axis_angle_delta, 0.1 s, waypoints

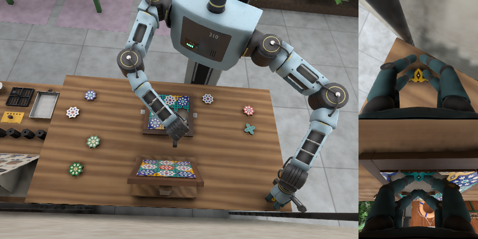R 369 25 33, -46 -21 -86, 41 -91 0, 13, tips 19 -13 131, 19 15 131, -19 6 130, -19 -6 130. L 486 565 23, 23 30 -93, 79 -61 0, 5, tips 19 10 131, 19 -11 131, -19 -15 132, -19 16 131. Base. Camera 733 147 897, -41 -12 -91, -44 89 8

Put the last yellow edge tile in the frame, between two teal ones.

right position: 0.0 0.0 0.2; rotation: 0.12 -0.29 -0.95 0.5; gripper: 2.0; thumb: 0.0 -0.5 0.0; index: 0.0 0.5 0.0; middle: 0.0 0.5 0.0; ring: 0.0 -0.5 0.0
left position: 0.0 0.0 -0.2; rotation: -0.14 0.29 -0.95 0.8; gripper: 0.0; thumb: 0.0 -0.5 0.0; index: 0.0 0.5 0.0; middle: 0.0 0.2 -0.1; ring: 0.0 -0.2 -0.1
base: 0.0 0.0 0.0
